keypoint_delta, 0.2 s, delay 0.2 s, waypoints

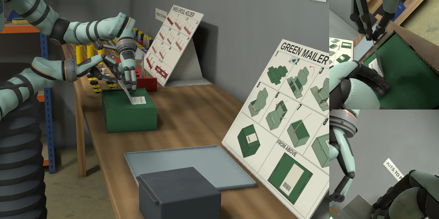R -130 309 1350, 81 57 12, 57 -82 5, 0, tips 13 30 104, 17 39 104, 3 41 104. L -109 368 1442, 1 100 -3, -32 3 95, 30, tips 14 -18 104, 18 -60 106, 4 -61 105. Base. Camera 446, 0 29 96, 100 0 0

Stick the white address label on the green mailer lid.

R506483501507492501506491501t500506498i500499499m500500500 L499503500503500496499500504t499499500i500500500m500500500 B500500500
